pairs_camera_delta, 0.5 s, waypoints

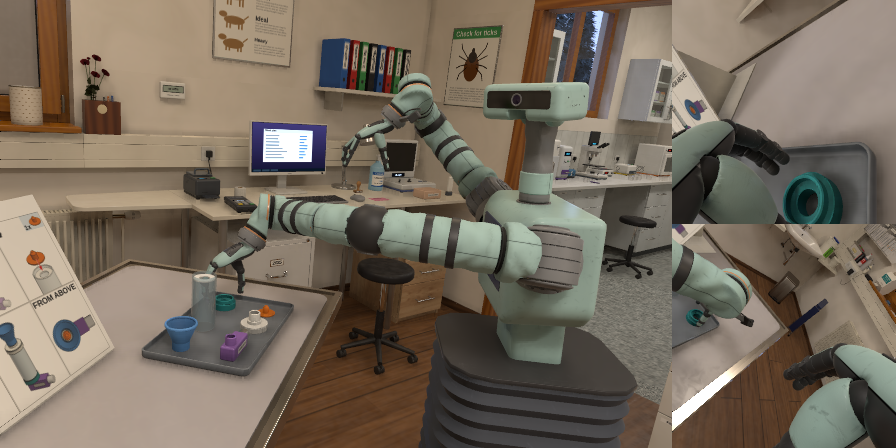R 72 -142 1214, -9 97 24, -99 -10 6, 81, tips 13 -10 103, 18 89 104, 3 90 105. L -244 147 1107, -9 97 24, 81 -7 58, 63, tips 13 -1 104, 18 -77 105, 4 -77 105. Base. Camera 471, 9 -97 -24

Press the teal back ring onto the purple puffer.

R: position x=+0 y=+0 z=+0 rotation rx=+0.2 ry=+0.0 rz=+0.0 | L: position x=-2 y=+21 z=+5 grip=+1 thumb thumb_x=+0 thumb_y=+0 thumb_z=+0 middle middle_x=+0 middle_y=+0 middle_z=+0 | base forward=+0 left=+0 turn_left=+0.0
